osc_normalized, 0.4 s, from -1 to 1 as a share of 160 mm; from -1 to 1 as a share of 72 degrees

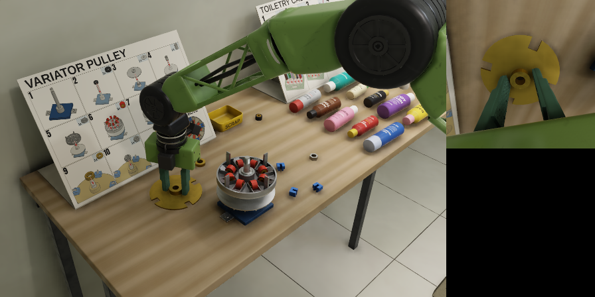R 1069 73 806, 0 0 -100, -94 -35 0, 38. Base. Camera 486 640 1495, 50 -64 -58, -79 -62 0

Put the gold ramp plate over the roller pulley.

[0.000, 0.000, -0.003, 0.000, 0.000, 0.000, 0.64, 0.000, 0.000, 0.000]
